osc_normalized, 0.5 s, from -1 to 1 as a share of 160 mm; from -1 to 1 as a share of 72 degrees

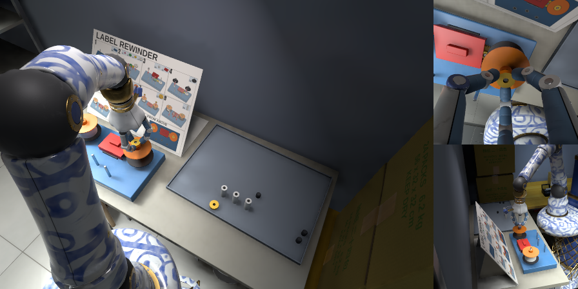R 446 83 127, 0 0 -100, -54 -84 0, 21, tips 0 -19 146, 16 9 147, -16 9 146. Camera -12 -192 756, 61 5 -79, 12 -99 4

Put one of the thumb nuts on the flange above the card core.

[0.000, 0.003, -0.007, 0.002, 0.001, -0.265, 0.66, 0.000, -0.083, 0.036, 0.115, 0.057, 0.057, -0.094, 0.066, 0.050]
